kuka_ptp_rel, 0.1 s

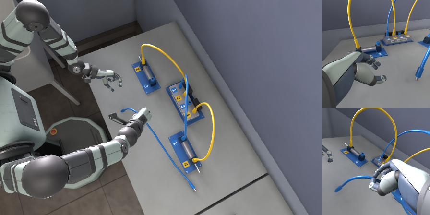R joints 149 18 -1 116 -21 -4 -11, 507 -146 147, -8 43 -90, 98 22 2, 0, tips 14 31 93, 16 43 92, 5 38 52, -9 37 46. L joints 131 -5 2 131 -33 47 19, 465 48 61, 15 -67 -72, -98 -22 -1, 29, tips 13 -18 105, 20 -60 105, 5 -60 105, -8 -34 56. Torso joints 658. Base. Camera 452 -400 1009, 17 26 -95, 91 -42 5

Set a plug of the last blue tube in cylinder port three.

R: PTP_REL {A1 -1.03, A2 0.13, A3 0.00, A4 0.05, A5 -0.19, A6 0.86, A7 -0.58}
L: PTP_REL {A1 0.07, A2 0.01, A3 -0.02, A4 -0.02, A5 0.03, A6 -0.10, A7 0.05}
L: GRIP(28.8)
